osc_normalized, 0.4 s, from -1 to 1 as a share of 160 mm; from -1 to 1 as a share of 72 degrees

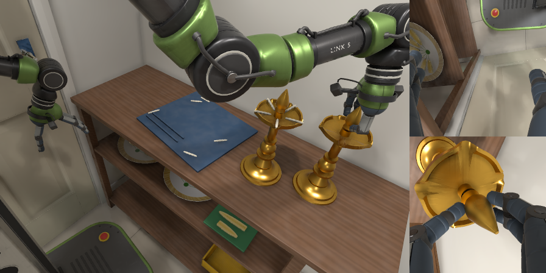R 663 -476 1100, 42 14 -89, 69 59 42, 26, tips 0 -23 145, 12 19 147, -12 21 147. L 159 205 842, 17 -3 -99, -97 17 -17, 126, tips 0 75 145, 12 -74 147, -12 -74 147. Base. Camera 31 -569 1466, 55 51 -67, 72 -69 7

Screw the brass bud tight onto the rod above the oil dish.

[-0.001, 0.015, -0.001, 0.110, -0.047, -0.653, 0.82, 0.000, -0.018, 0.001, 0.000, 0.010, 0.001, 0.000, 0.015, 0.008, 0.000, 0.000, 0.000, 0.000, 0.000, 0.000, -1.00, 0.000, 0.000, 0.000, 0.000, 0.000, 0.000, 0.000, 0.000, 0.000, 0.000, 0.000, 0.000]
